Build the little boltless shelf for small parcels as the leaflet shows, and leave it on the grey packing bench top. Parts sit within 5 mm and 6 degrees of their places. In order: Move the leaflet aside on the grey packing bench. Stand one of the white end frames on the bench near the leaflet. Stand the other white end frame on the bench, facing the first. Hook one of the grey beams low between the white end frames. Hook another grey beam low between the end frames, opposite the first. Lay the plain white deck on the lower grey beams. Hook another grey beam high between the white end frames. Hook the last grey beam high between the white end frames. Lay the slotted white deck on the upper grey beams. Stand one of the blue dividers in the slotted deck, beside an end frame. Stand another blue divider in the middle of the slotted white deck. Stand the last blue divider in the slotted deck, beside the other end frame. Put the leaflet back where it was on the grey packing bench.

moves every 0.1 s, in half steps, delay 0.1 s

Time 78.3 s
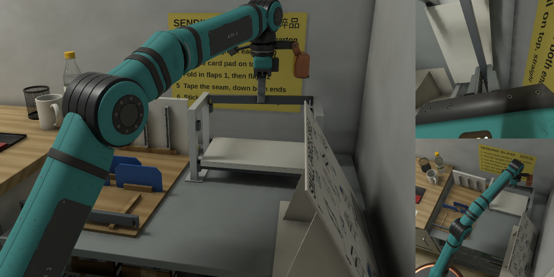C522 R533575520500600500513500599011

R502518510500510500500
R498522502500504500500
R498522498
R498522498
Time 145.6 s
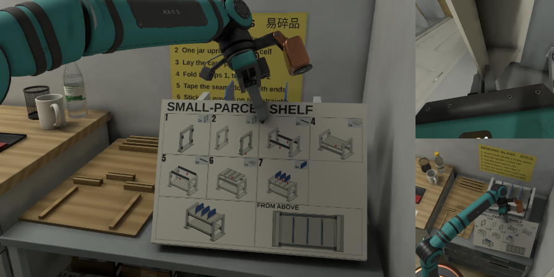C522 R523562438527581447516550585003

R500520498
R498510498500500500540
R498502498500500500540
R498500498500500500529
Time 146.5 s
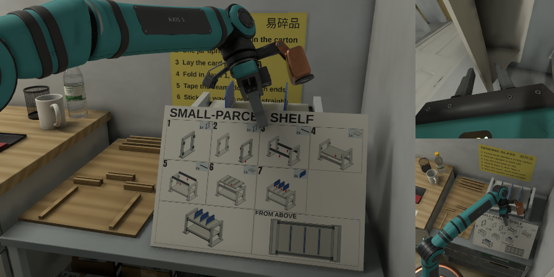C522 R524566438526581447518550585044

R495420515
R481416486500500500540
R461428441500500498540
R449448407500500498540
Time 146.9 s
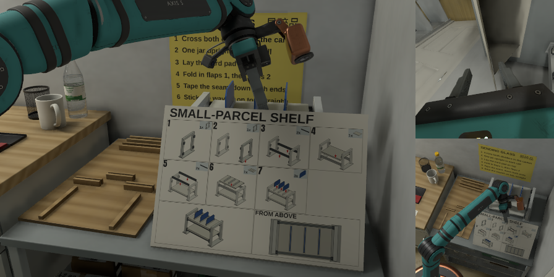C522 R522552438526581447518550585080

R445466395500500500530
R451476404
R464484428
R475488450
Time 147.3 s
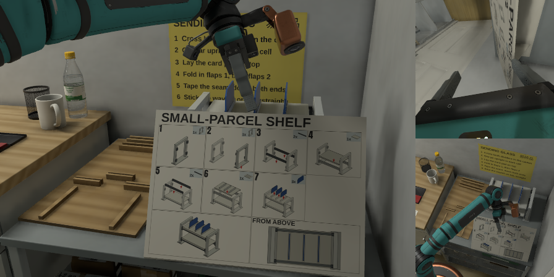C522 R514548423526581447518550585110

R486492472
hold
hold
hold
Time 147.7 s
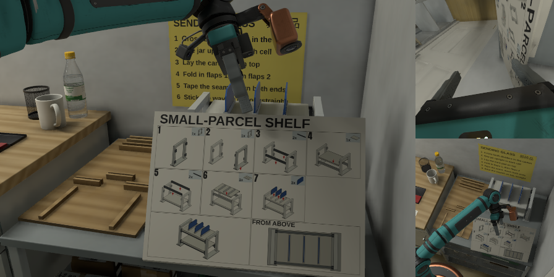C522 R511547418526581447518550585110

hold
hold
hold
hold
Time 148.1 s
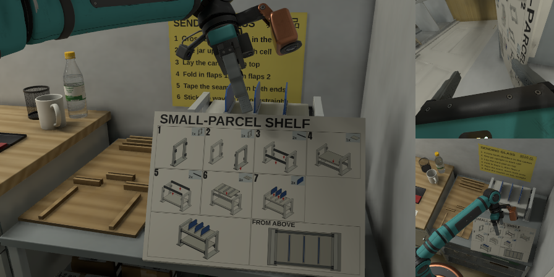C522 R511547418526581447518550585110

hold
hold
hold
hold
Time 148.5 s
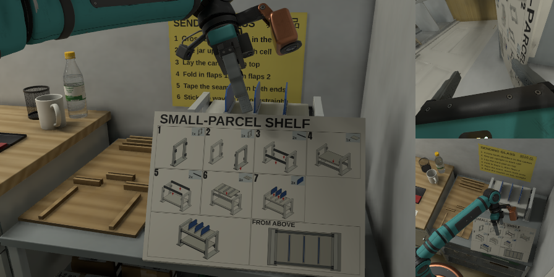C522 R511547418526581447518550585110

done
